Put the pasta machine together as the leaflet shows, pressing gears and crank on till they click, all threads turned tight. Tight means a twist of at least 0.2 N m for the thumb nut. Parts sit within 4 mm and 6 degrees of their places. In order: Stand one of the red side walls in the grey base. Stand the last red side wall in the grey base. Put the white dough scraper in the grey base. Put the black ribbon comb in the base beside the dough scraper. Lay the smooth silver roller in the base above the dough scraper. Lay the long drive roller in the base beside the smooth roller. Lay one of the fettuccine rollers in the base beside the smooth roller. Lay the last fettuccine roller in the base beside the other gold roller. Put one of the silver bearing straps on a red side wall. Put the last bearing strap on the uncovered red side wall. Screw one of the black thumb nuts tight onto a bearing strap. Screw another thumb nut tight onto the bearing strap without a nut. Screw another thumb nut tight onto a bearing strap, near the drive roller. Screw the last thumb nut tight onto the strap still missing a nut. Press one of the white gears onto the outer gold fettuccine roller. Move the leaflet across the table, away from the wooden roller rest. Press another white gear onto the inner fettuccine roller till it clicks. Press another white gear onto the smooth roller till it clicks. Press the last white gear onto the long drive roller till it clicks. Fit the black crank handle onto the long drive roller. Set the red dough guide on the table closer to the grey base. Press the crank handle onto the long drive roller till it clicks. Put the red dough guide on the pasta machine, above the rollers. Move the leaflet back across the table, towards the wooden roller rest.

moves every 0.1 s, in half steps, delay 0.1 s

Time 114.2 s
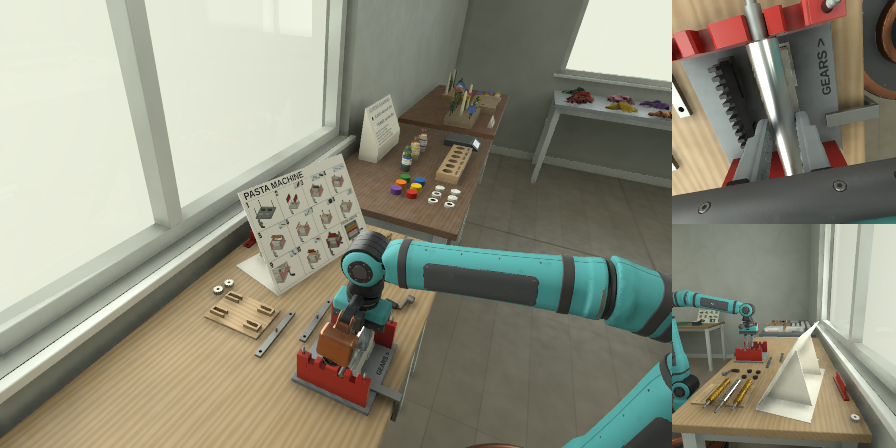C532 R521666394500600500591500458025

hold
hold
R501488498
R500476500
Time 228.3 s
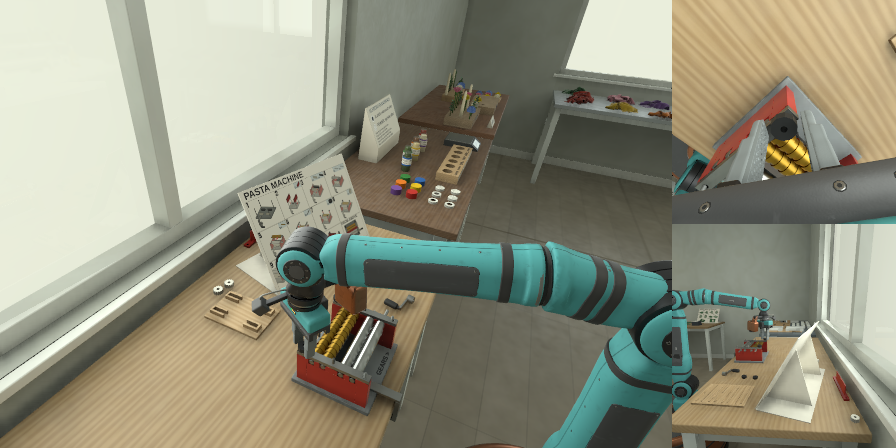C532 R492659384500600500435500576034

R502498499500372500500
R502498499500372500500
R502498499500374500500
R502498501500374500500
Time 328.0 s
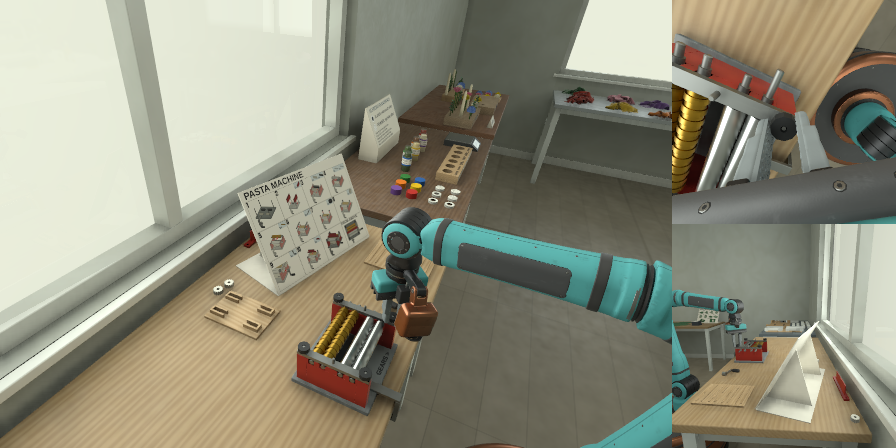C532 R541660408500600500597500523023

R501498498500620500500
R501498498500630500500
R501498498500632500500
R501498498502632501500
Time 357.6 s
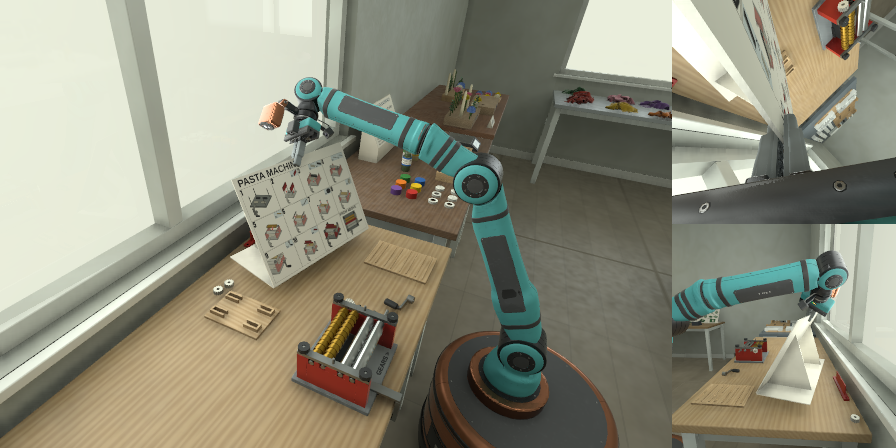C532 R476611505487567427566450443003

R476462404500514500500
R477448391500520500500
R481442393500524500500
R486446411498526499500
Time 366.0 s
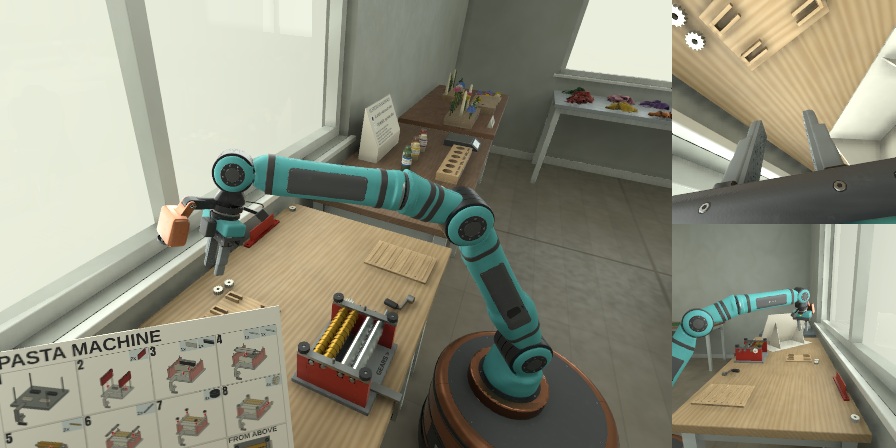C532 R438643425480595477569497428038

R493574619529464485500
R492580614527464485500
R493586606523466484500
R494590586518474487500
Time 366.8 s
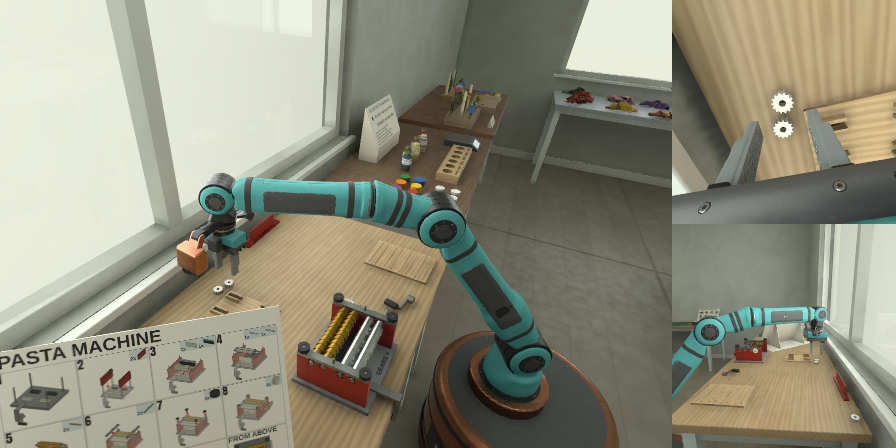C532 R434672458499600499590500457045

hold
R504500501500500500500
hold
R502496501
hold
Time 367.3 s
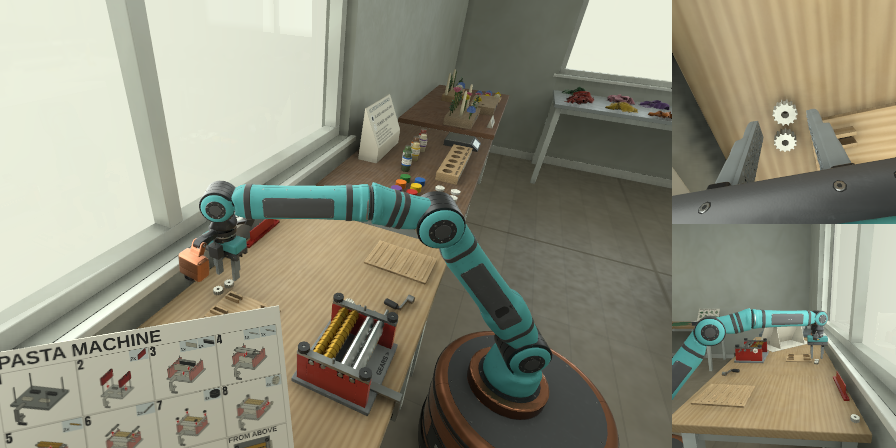C532 R434676459500600500590500457045

hold
hold
R504512499500500500495
R504528499500500500492
R504540499
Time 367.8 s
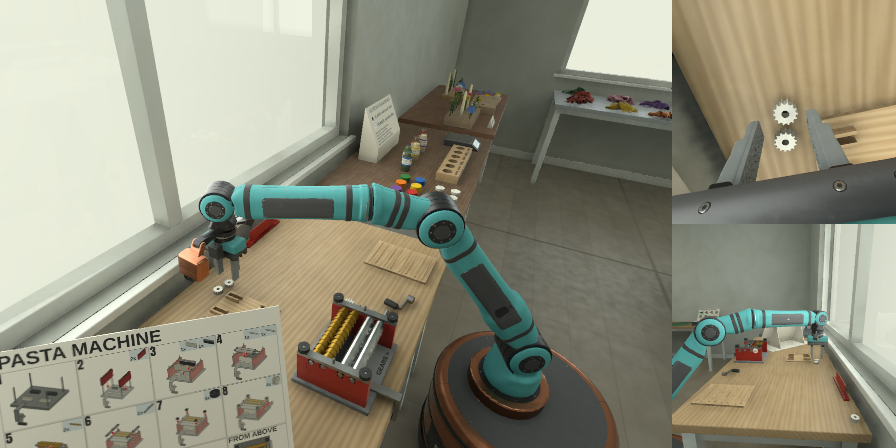C532 R434676459500600500590500457040

R502536499
R502522499
hold
R502500501
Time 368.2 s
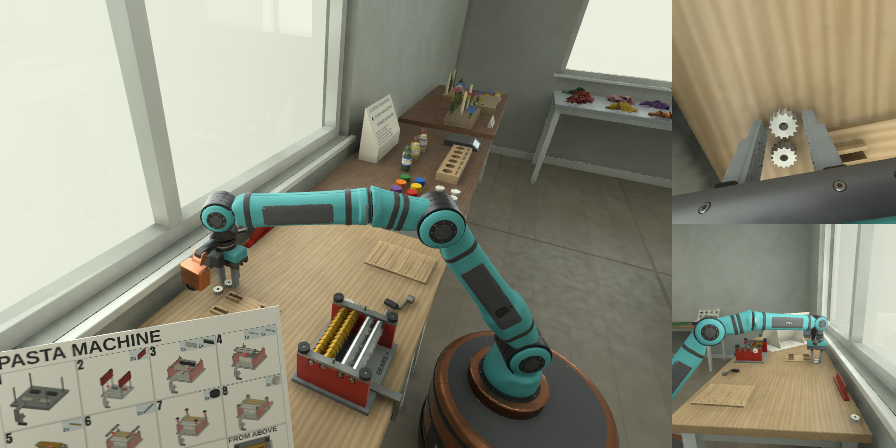C532 R434683458500600500590500457037

R504498501500500500463
hold
R502496501
hold
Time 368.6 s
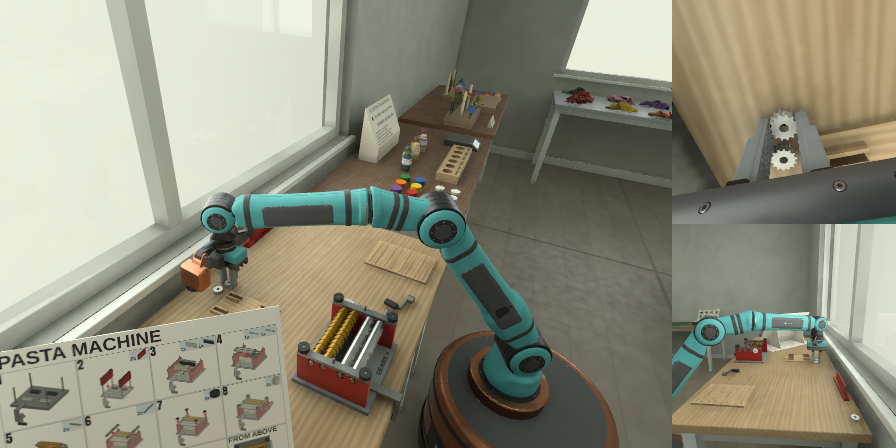C532 R434684458500600500590500457023

hold
hold
R504482501499500502500
R508466500498502501500
R526448497490508505500
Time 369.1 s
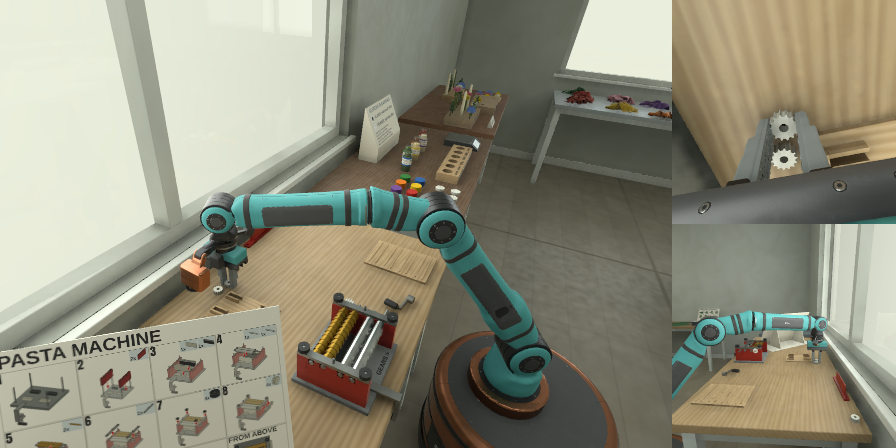C532 R434684458500600500590500457023

R546442490481516509500
R580448483467528513500
R605460476454538516500
R620474472444544513500
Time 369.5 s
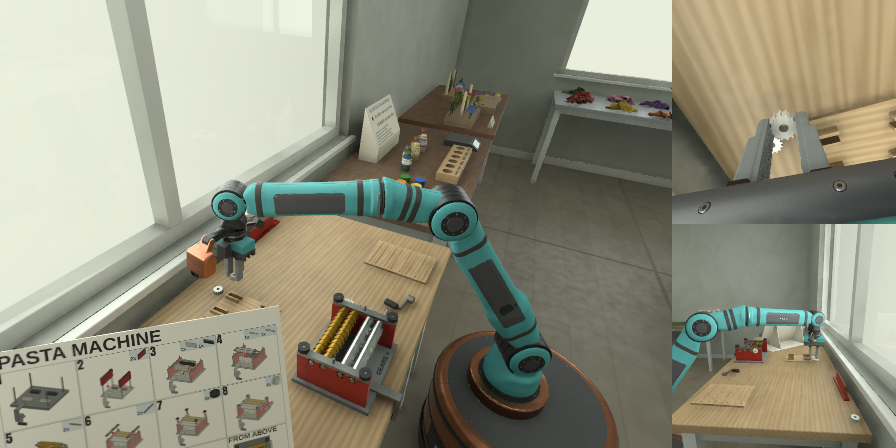C532 R441675457495599490586499450023

R623484471441546510500
R622490473440544508500
R622492473438542505500
R624488473435540500500
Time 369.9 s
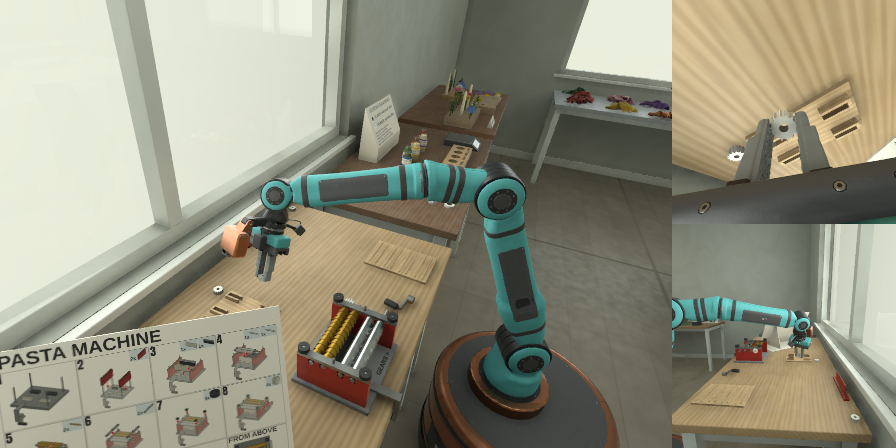C532 R462672452482590460570484431023

R626488474435538496500
R626488476433534493500
R626486476433530493500
R626484476432528491500
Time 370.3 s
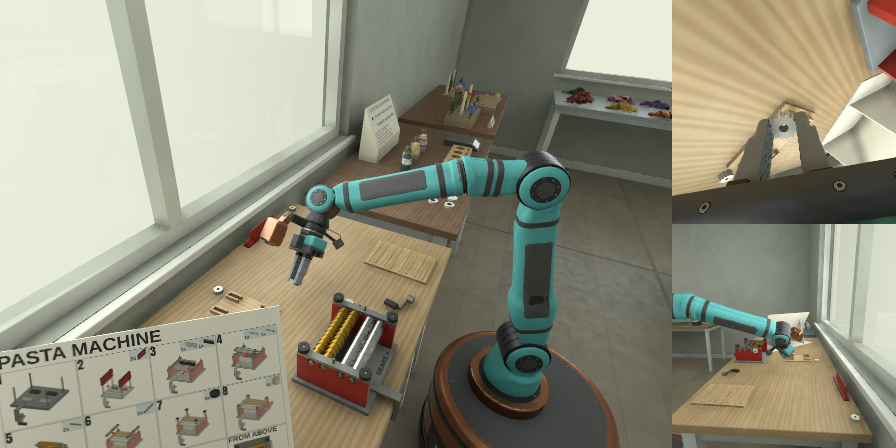C532 R484670447470569434552455428023

R626484476431524487500
R625484477430520484500
R624484475428516484500
R617484469430512484500
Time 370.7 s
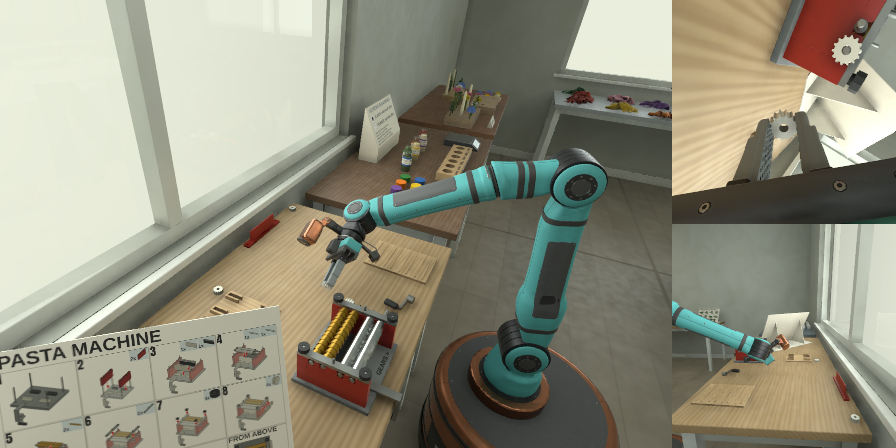C532 R506668443461540417537424446023

R606484457434508485500
R576488447448504487500
R545490438461500491500
R515494440477498493500
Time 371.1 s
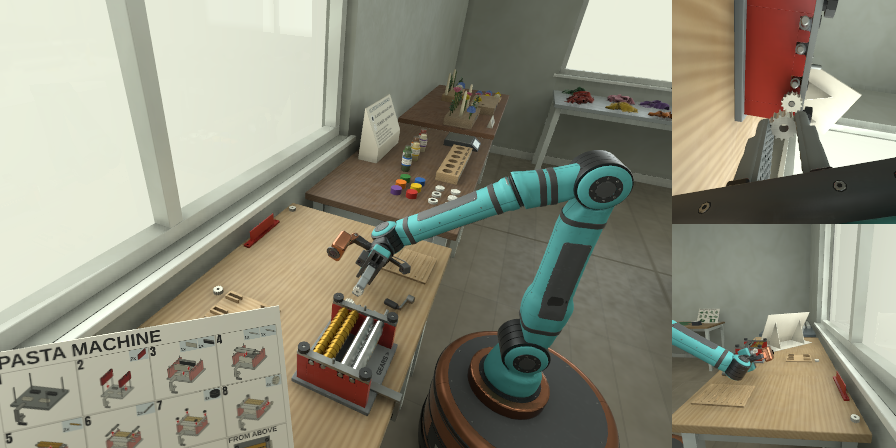C532 R525666437457508410526406479023

R497496451
R494498471
hold
hold
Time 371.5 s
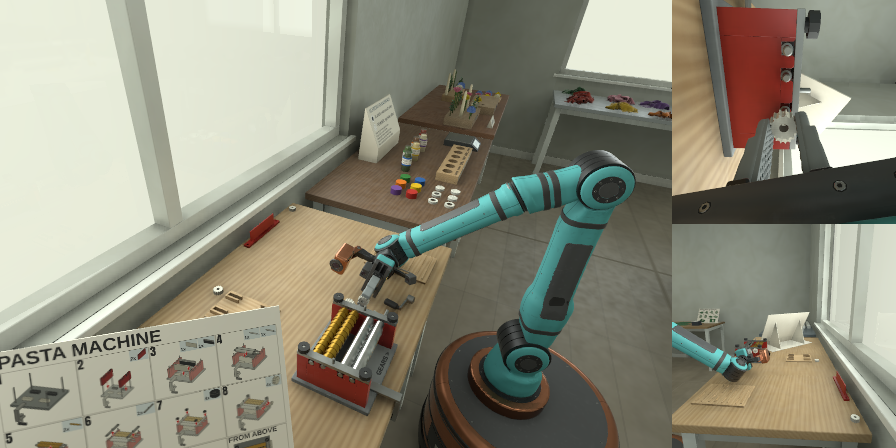C532 R525665428458500409523403489023

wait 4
R502500501
hold
hold
hold
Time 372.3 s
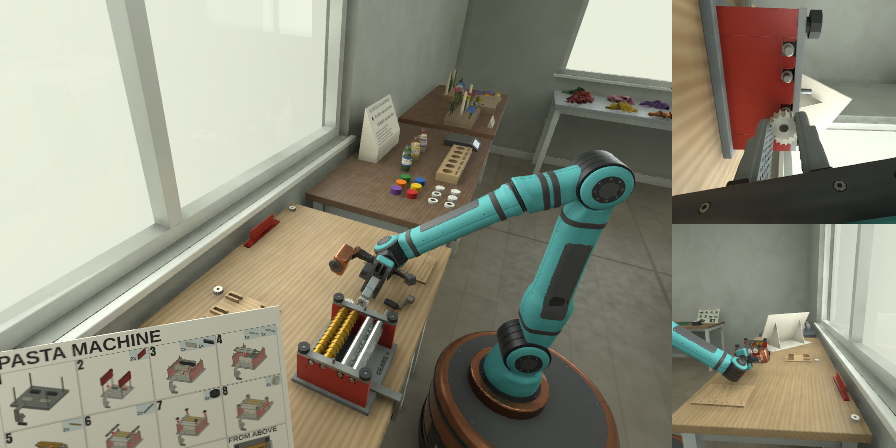C532 R525665428458500409523403489023

R501496498
R499494496
R496492493
R494494492
R495496490
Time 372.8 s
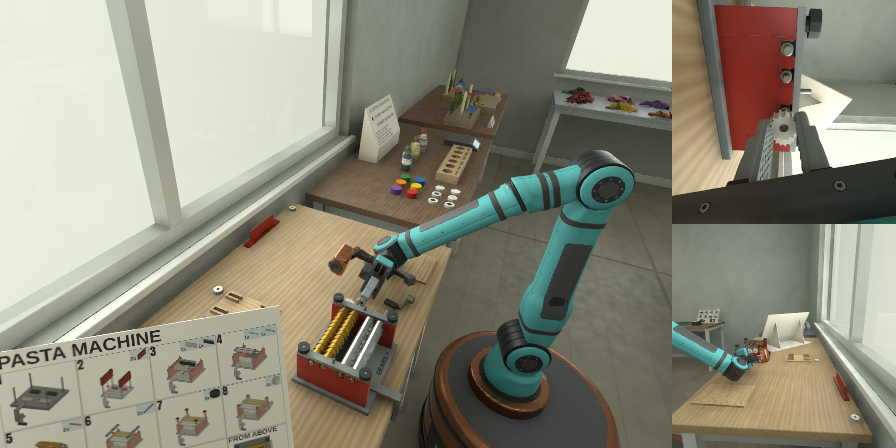C532 R525665427458500409523403489023

R496498491
R497496489
R497496489
R497496489
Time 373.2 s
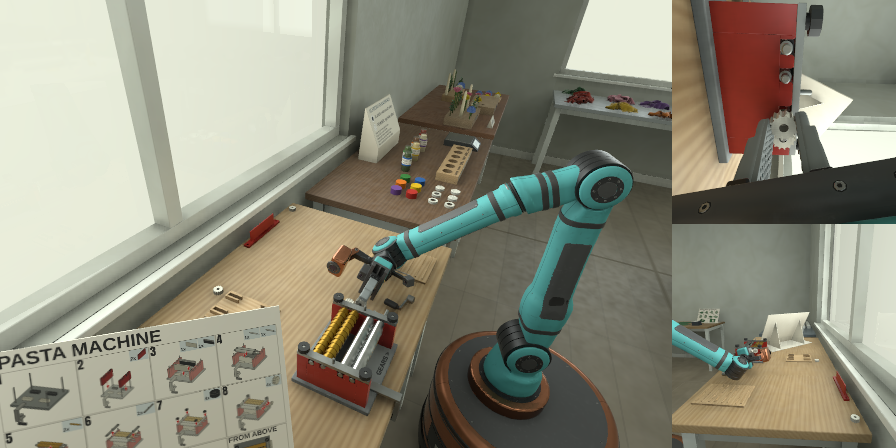C532 R524665425458500409523403489023

R497498489
R497498489
R494498486
R502498501
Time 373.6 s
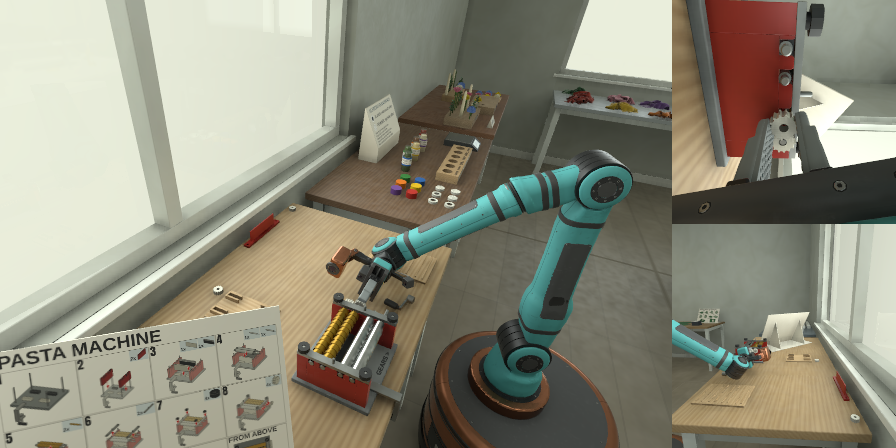C532 R523665424458500409523403489023

hold
hold
hold
hold
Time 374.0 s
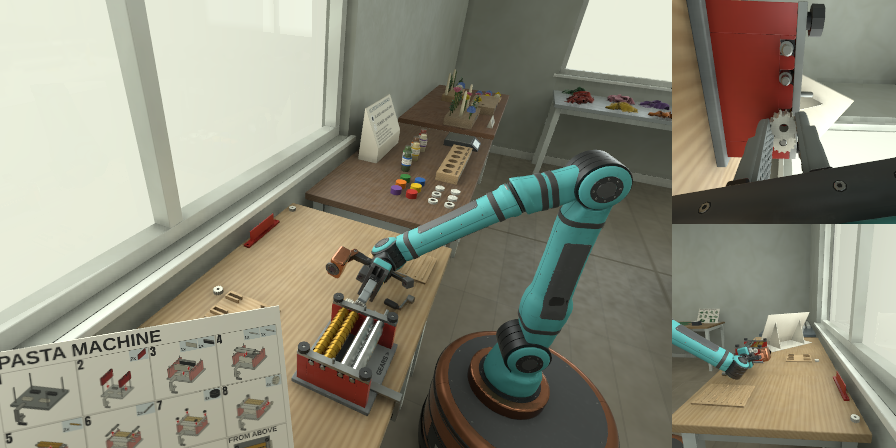C532 R523665424458500409523403489023

hold
R500496500500494500500
R500496500502486499500
R498496499504484499500
hold
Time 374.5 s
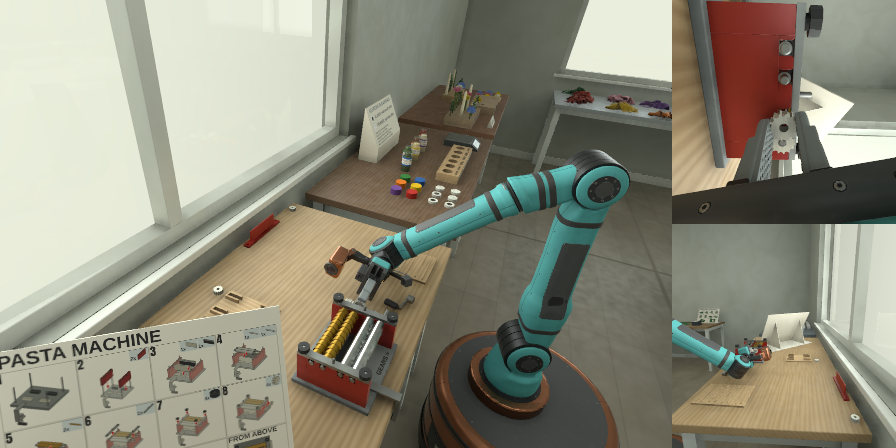C532 R523665424463501407524403489023

R501496496
R503496497
hold
R503498497
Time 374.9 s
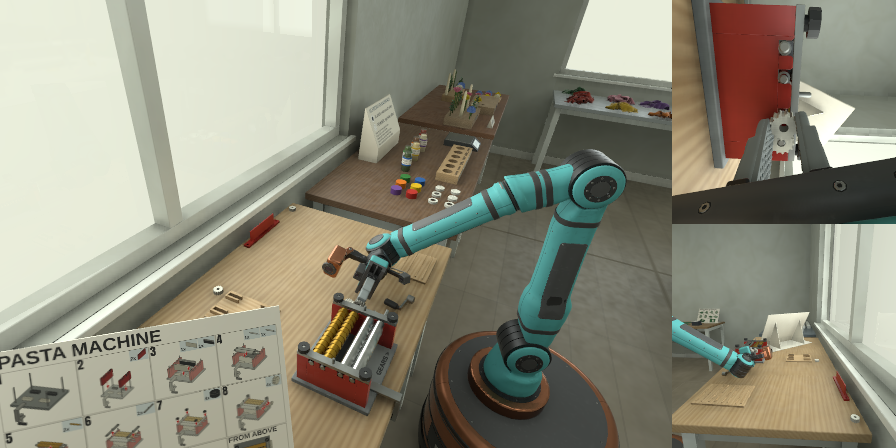C532 R523664424465502406524404489023

R503500497
hold
R501502498
hold
R500498500
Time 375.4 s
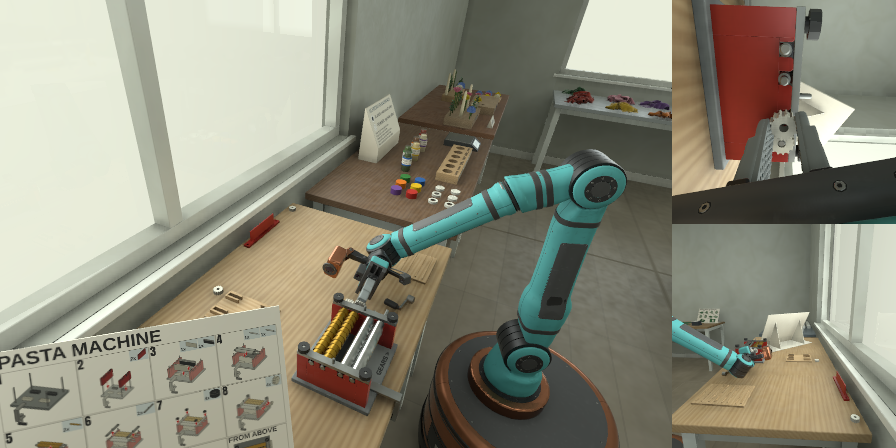C532 R523665424465502406524404489023

R500496500
hold
R499496496
R498496491
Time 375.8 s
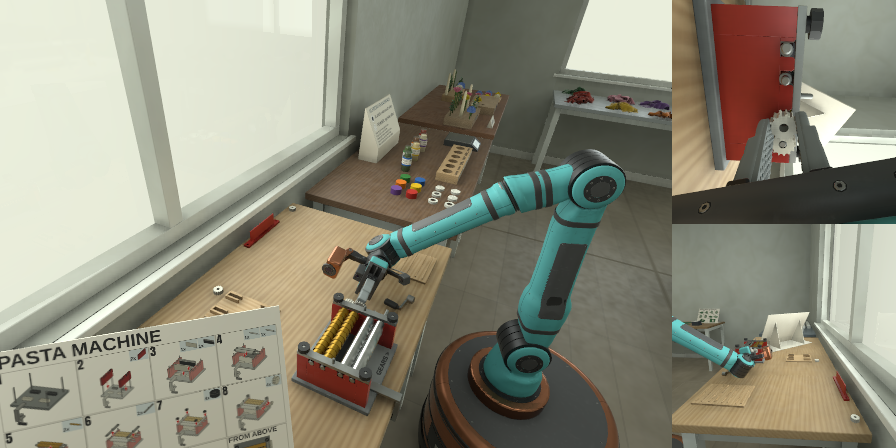C532 R523665424466503406524404489023

R497496489
R495496488
R495496490
R496496493
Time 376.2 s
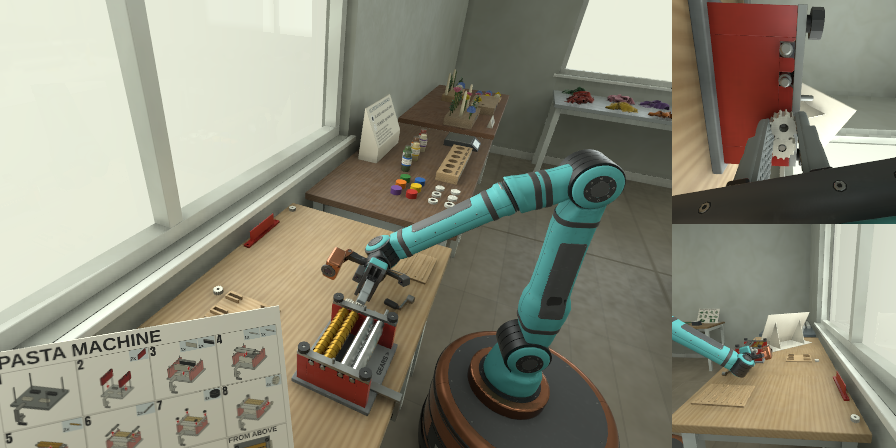C532 R523665422466503406524404489023

hold
R502498501
hold
hold
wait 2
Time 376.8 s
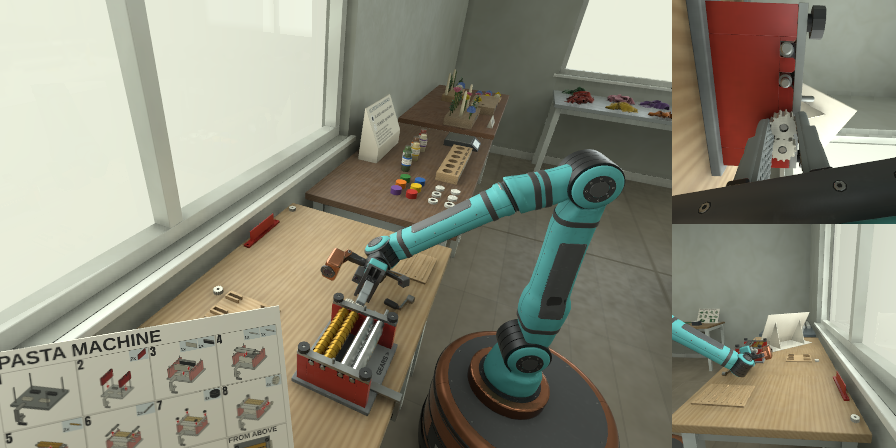C532 R522665422465502406524404489023

hold
R499496498
R496496493
R493496488
R492496485
R490496483
R489496480
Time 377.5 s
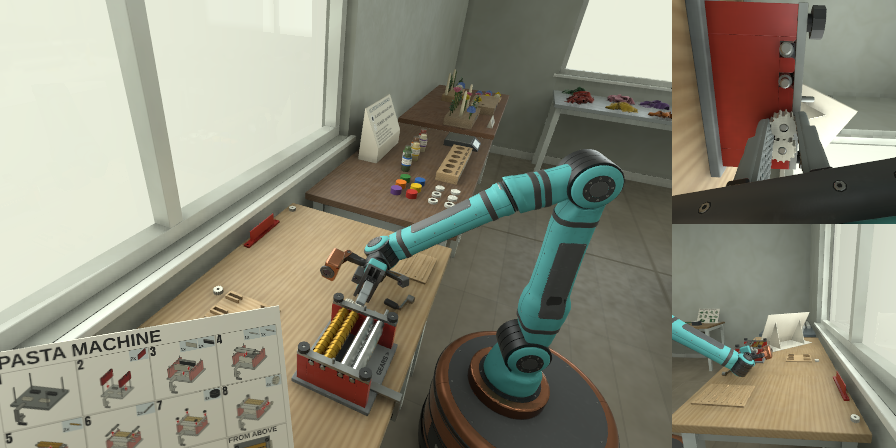C532 R522665421466503406524404489023

R488496478
R486496475
hold
R490496478
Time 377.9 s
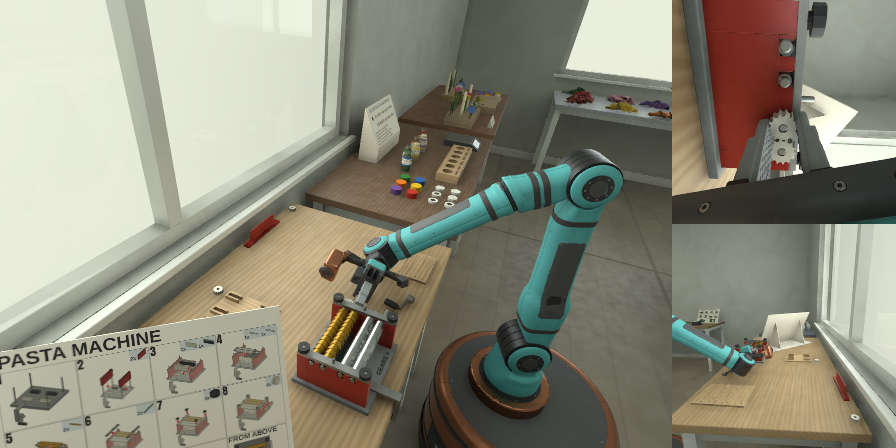C532 R521665420466503406524404488023

hold
hold
hold
hold
R494498486
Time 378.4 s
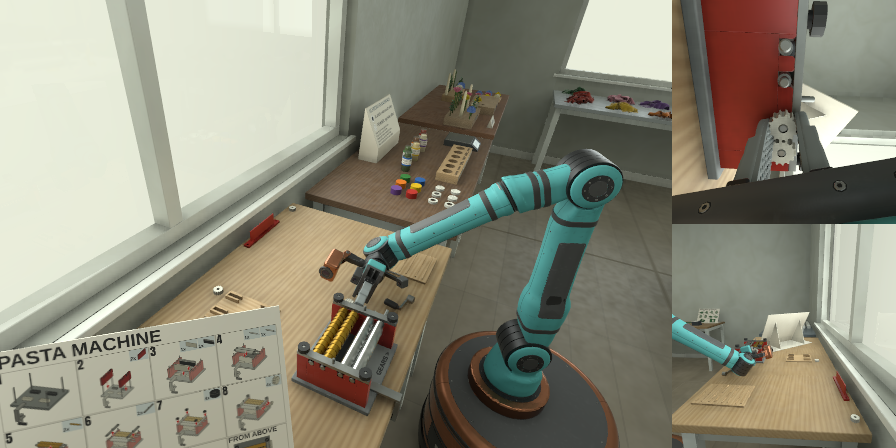C532 R521665420466503406524404488023

R496498491
R499498496
R502498501
R505498505
R508496509
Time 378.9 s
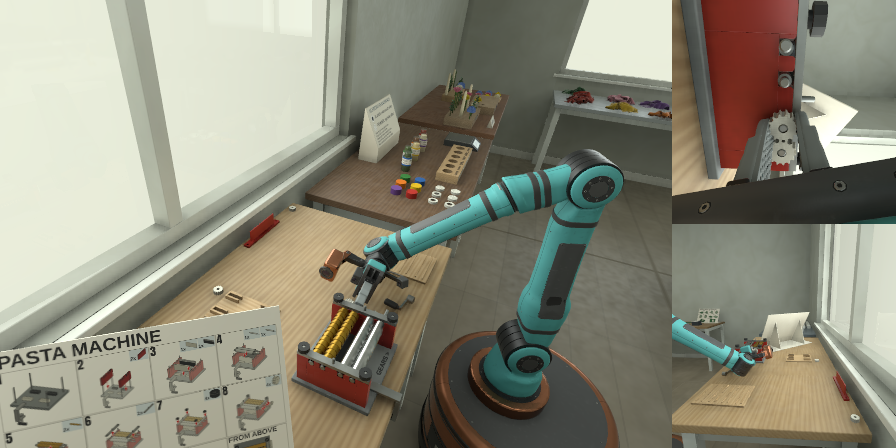C532 R521665420466503406524404489023

R507496510
hold
hold
R502496499
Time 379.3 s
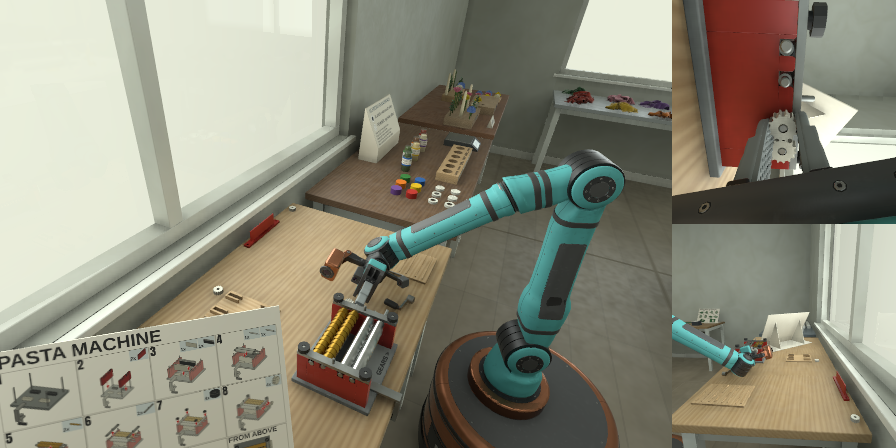C532 R522665421465503406524404488023

R498496493
hold
R497496495500498500510
R499498498500500500508
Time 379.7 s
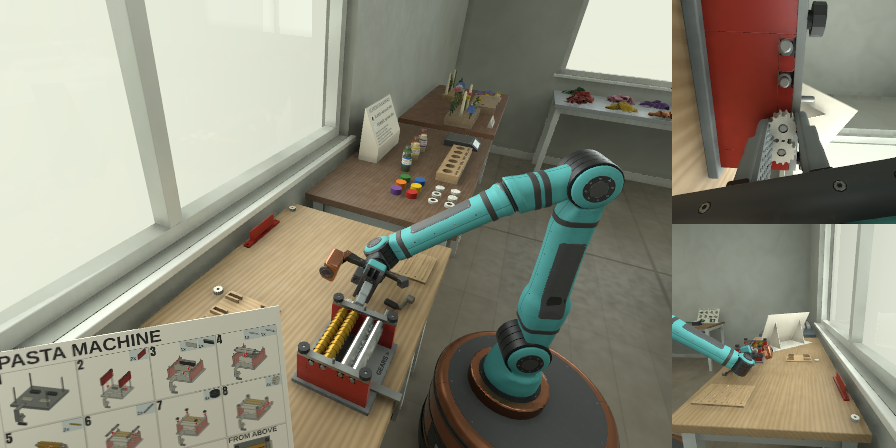C532 R521665420465503406524404489027

R502498501
R510498515
R518496532
R520498547
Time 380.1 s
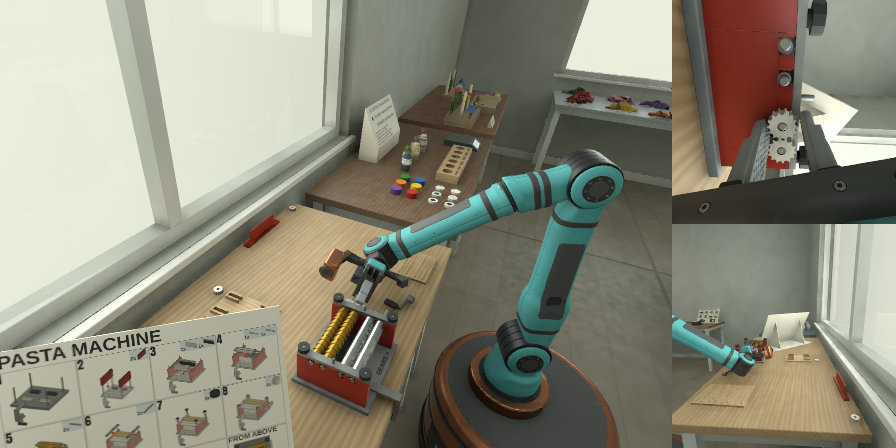C532 R522665421465503406524404488031

R513500556504500499500
R487502561518502497500
R455504562531504492503
R418508554543506489500
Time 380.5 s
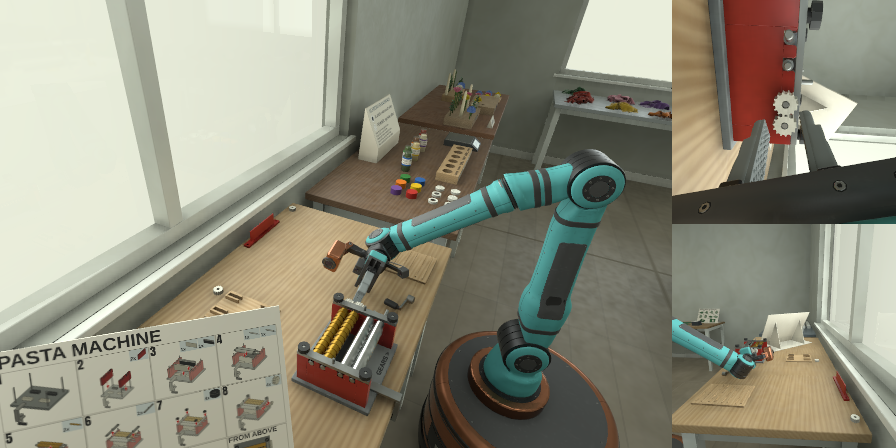C532 R522665431465508407523404483031

R394512543551508488504
R379512532556508487500
R373510524556510487500
R371508521556510487500
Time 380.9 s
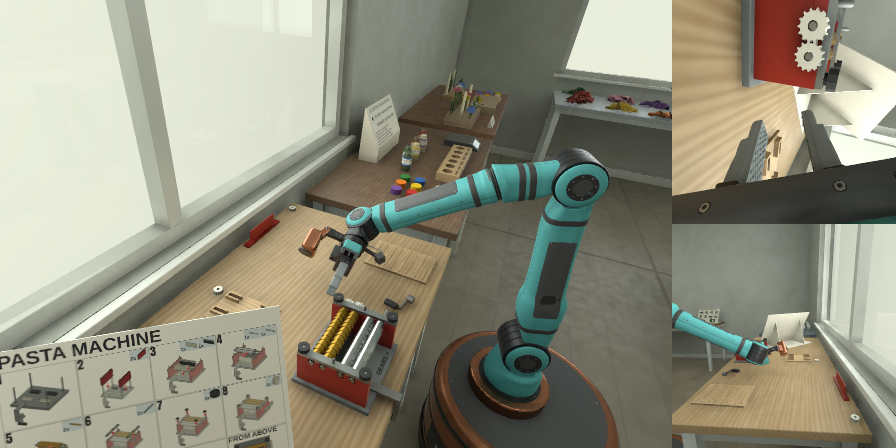C532 R503667439463538415514412454035

R372508520556510487503
R372506520557510489500
R371506521557510489500
R371506521555510489500
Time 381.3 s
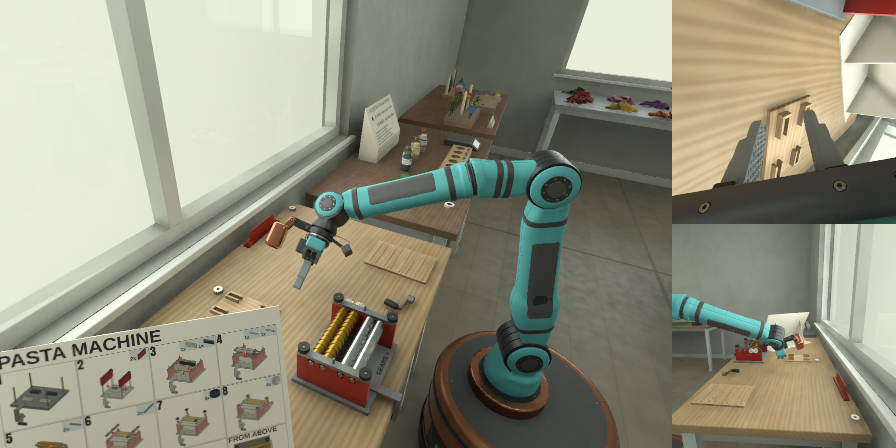C532 R480669442463567435505432427038

R373504522555510489503
R373504524555512491500
R374502524557512491500
R374504524557510491500
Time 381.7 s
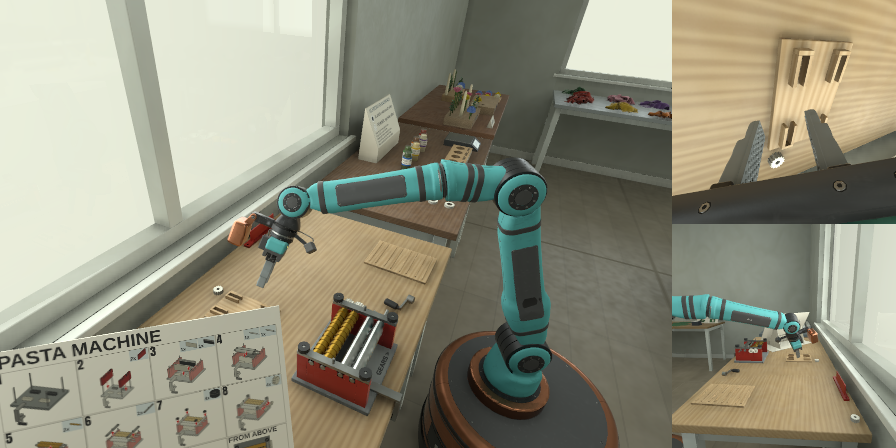C532 R457671446466587464496460408041

R379504524555510491503
R393506519548508493500
R412508516539508494500
R443514511526504497500
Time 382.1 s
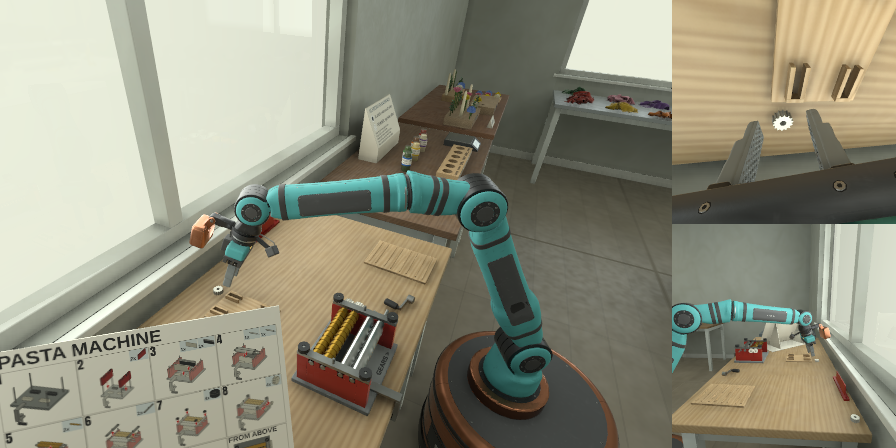C532 R436672450469595494490491401044

R469520508515504498500
R489516503
R498506501502500501500
hold
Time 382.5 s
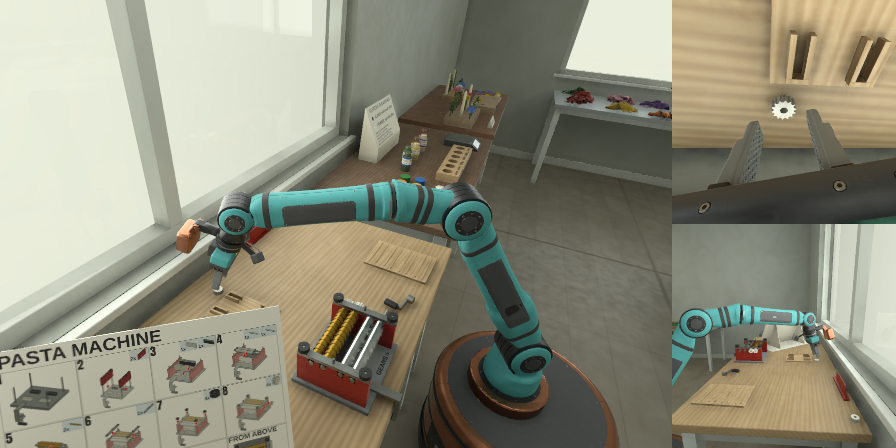C532 R430675451471596504487500401044

hold
hold
R500514500500500500496
R496530501500500500493
R493542502
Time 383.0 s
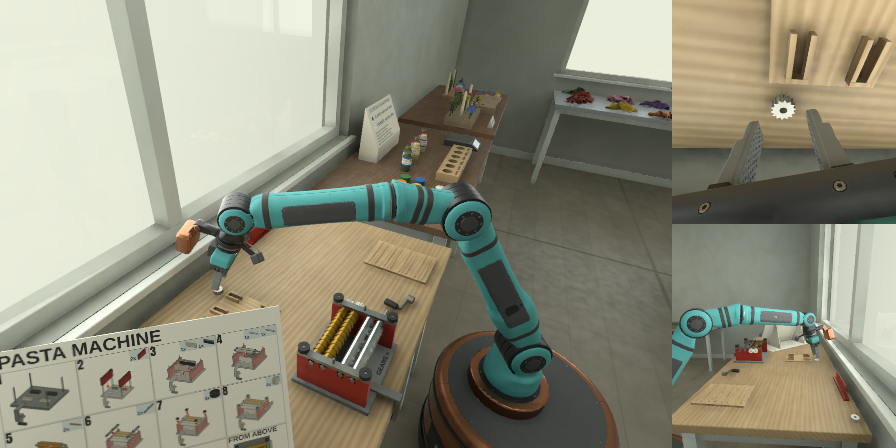C532 R430676451470595504488500401041

R493538502
R498522501
hold
hold
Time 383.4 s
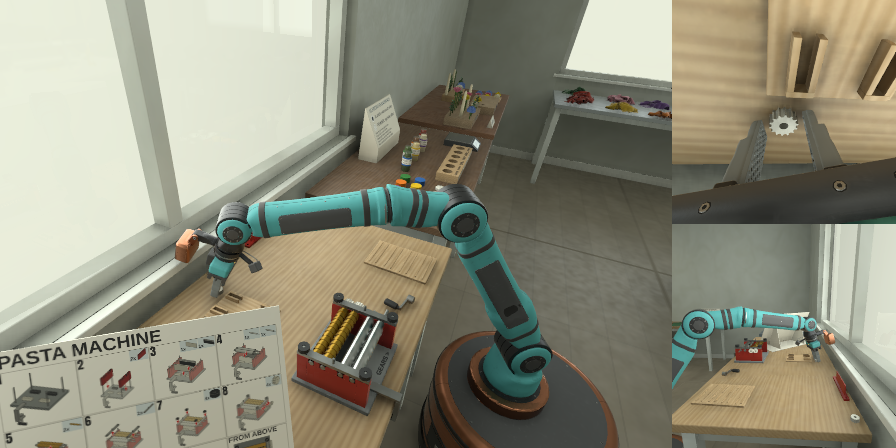C532 R428683451471596504488500401037

R502496501499500502463
hold
hold
hold
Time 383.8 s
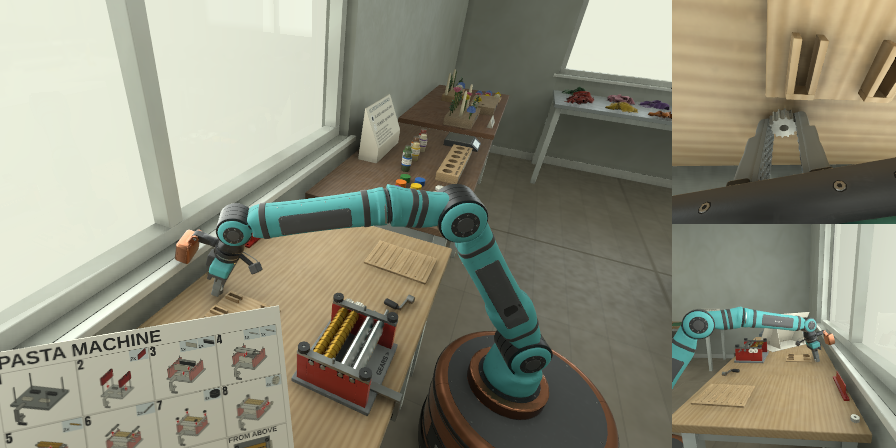C532 R428683451470595504488500401023

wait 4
R502494501
hold
hold
hold
R504482501
R506462502
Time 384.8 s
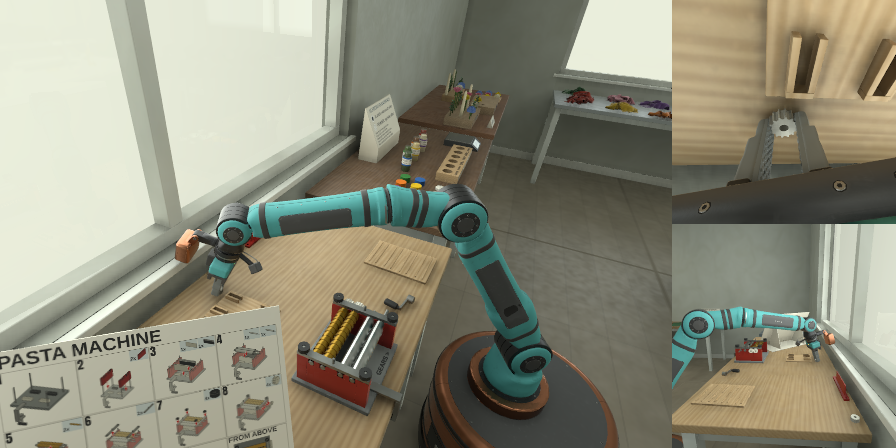C532 R428683451470595504488500401023

R515432500495502503500
R528414496490506505500
R555414489481510509500
R582430482471512515500
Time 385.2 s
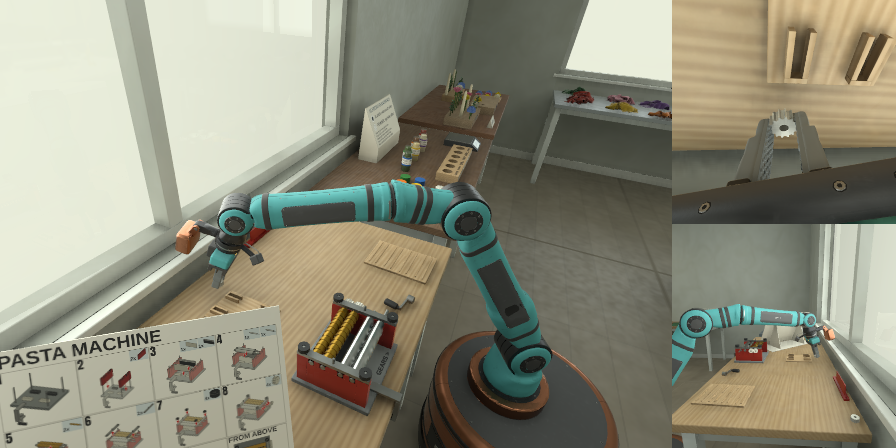C532 R430674451469595502487497401023

R607456476460516518500
R621476476453518520500
R628488474449520519500
R630492475449518517500
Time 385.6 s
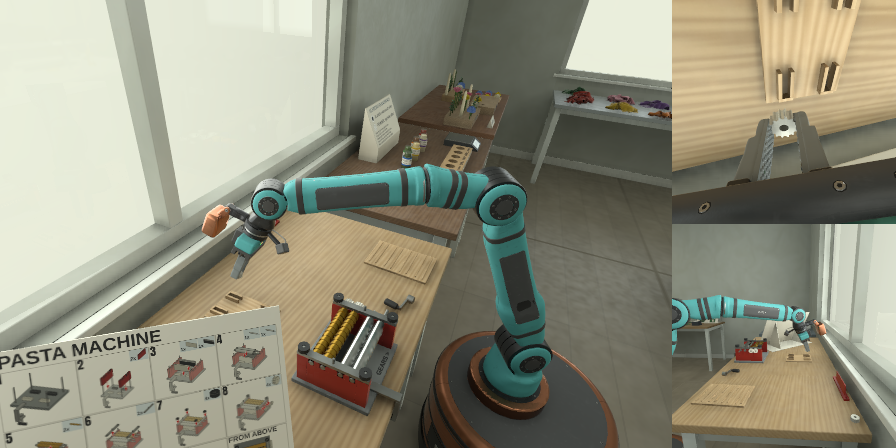C532 R446665447459590485479475406023

R630492473448518516500
R630492475448516514500
R630490475446516514500
R630490473447514512500
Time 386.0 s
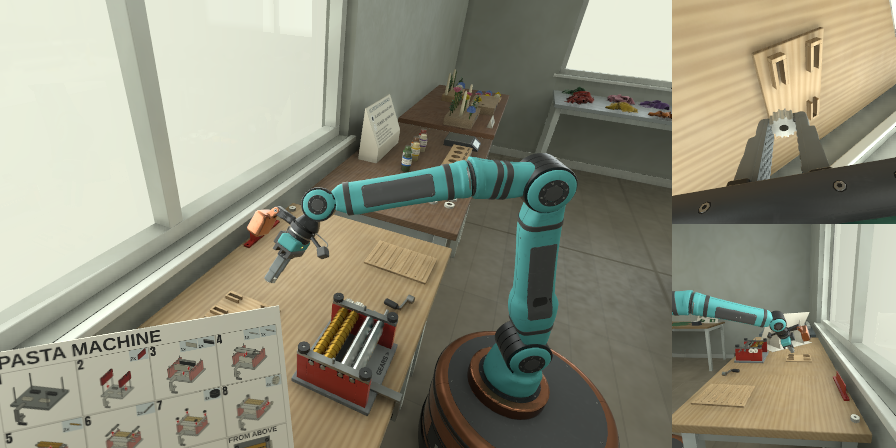C532 R469664443448577463473444421023

R630490475445512511500
R630488475445510509500
R632488475445510509500
R632486475444508507500
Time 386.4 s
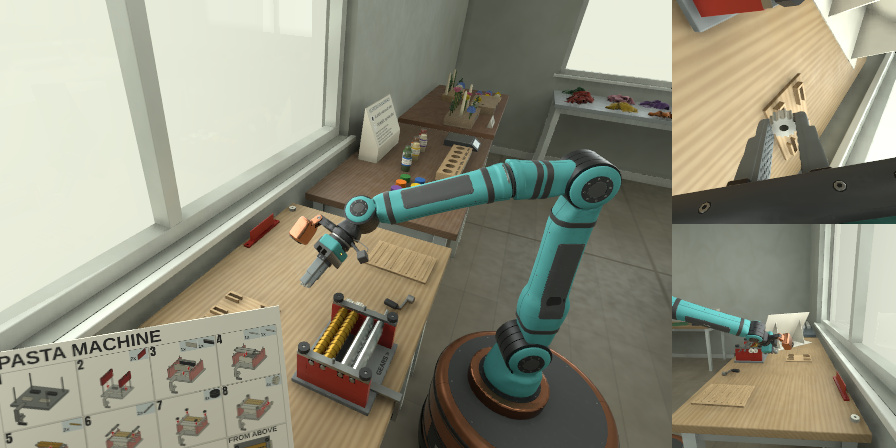C532 R492663438439558446472420446023

R632488475444506507500
R630488475444504507500
R630490475444502507500
R625494471445502505500
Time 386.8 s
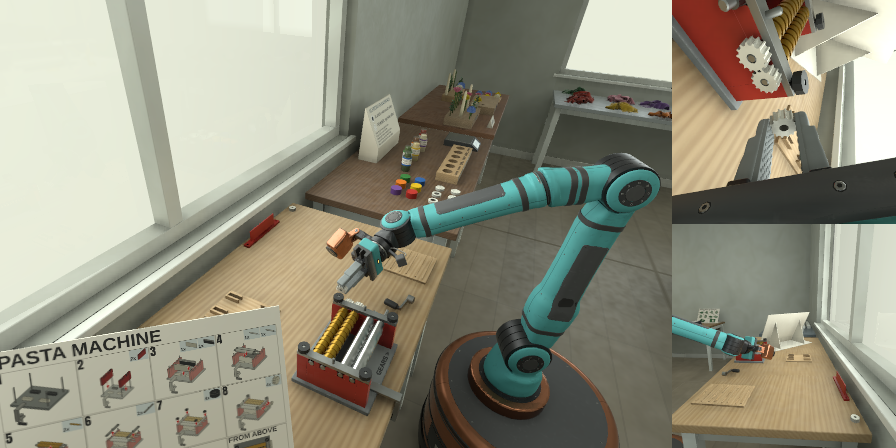C532 R515661434434534433474406478023

R601506466453500503500
R572520460464500502500
R534526460479498502500
R510524463
